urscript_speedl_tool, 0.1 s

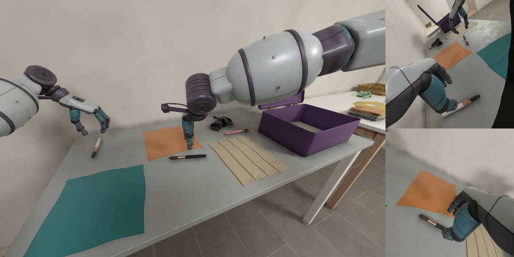R -15 316 492, -1 100 0, -11 0 99, 50, tips 21 23 153, 30 93 155, 6 94 154. L -455 305 562, 0 100 1, -93 1 -36, 50, tips 21 -23 153, 30 -93 154, 6 -93 154. Base. Head -16 28. Camera 1213, 0 47 88, 100 0 0

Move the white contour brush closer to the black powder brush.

speedl(in_tool([0.011, -0.007, 0.054, 0.00, 0.00, 0.00]), a=5) # right
rq_move(158) # right
set_thumb([-0.001, 0.044, 0.000]) # right
set_index([0.000, -0.039, -0.002]) # right
set_middle([0.000, -0.031, 0.000]) # right
speedl(in_tool([-0.013, 0.026, 0.053, 0.00, 0.00, 0.00]), a=5) # left
rq_move(157) # left
set_thumb([0.001, -0.038, 0.000]) # left
set_index([0.000, 0.028, -0.005]) # left
set_middle([0.007, 0.032, -0.005]) # left
set_base([0.000, 0.000, 0.00])
set_head([0.00, 0.00])
